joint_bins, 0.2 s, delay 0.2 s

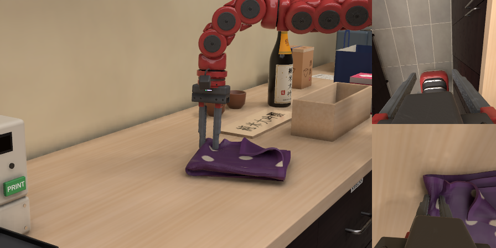R joints 22 19 23 7 28 -30 103, 426 -621 28, 7 2 -100, -25 97 0, 20. L joints 10 34 -22 -2 8 -30 33, 659 -49 202, 0 0 -100, 0 -100 0, 80. Torso joints 801. Camera 1584 57 407, -82 -52 -24, -54 84 1

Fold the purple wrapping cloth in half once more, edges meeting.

126 128 130 129 129 126 128 116 128 128 128 128 128 128 128 255 128
